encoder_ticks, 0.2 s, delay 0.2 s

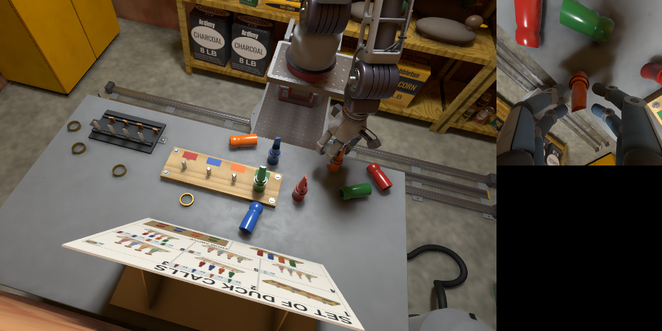R joints -18 17 131 0 32 57, 662 121 920, 0 0 -100, 78 -63 0, 38, tips 18 -27 146, 18 27 146, -18 27 146, -18 -27 146. Torso joints 399. Camera 1188 -26 1583, -52 -8 -85, -26 96 6
1844,2245,3541,2047,2407,2696,38,18,-27,146,18,27,146,-18,27,146,-18,-27,146,399

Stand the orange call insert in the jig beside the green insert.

1844,2258,3546,2047,2388,2696,37,18,-26,146,18,26,146,-18,26,146,-18,-26,146,399
